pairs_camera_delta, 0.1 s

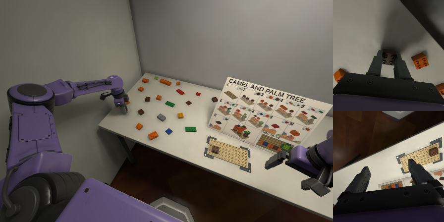R 394 208 418, 0 65 76, -81 -45 38, 94. L -272 -10 823, 0 65 76, -10 -76 65, 30. Base. Camera 1405, 0 -65 -76

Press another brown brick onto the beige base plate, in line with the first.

R: position x=+0 y=+0 z=+0 | L: position x=+36 y=+7 z=-31 rotation rx=-0.1 ry=-0.3 rz=-0.4 grip=-30
